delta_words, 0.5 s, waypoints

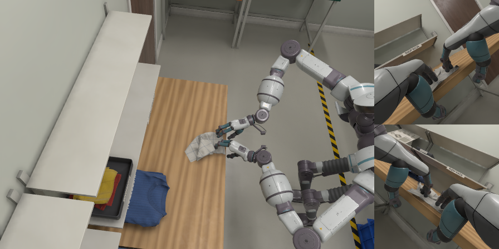R 326 1420 947, -56 81 -15, -79 -58 -20, 79, tips 22 8 153, 30 108 155, 6 108 154. L 313 1421 842, -52 82 25, 74 58 -35, 80, tips 21 -8 153, 30 -108 155, 6 -108 154. Base. Camera 2194, 5 81 58, 100 -7 0

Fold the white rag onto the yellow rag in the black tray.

R down 3t500500500i500500500m500500500 L down 3 open 1t500500500i500500500m500500500
